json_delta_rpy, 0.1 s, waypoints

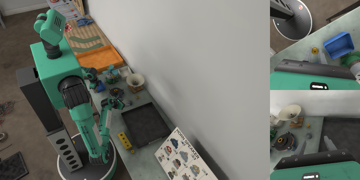R 421 -59 944, 74 20 -64, 26 -97 0, 66. L 273 226 882, 0 0 -100, 63 77 0, 23. Base. Camera 32 -954 2183, 31 59 -75, 88 -47 0

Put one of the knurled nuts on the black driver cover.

{"right": {"rotation": {"roll": -0.1, "pitch": 0.0, "yaw": -0.2}}, "left": {"position": {"x": 20.0, "y": -5.0, "z": 10.0}, "rotation": {"roll": 0.0, "pitch": 0.2, "yaw": 41.3}, "grip": 0.01}, "base": {"forward": 0.5, "left": 0.3, "turn_left": 0.0}}
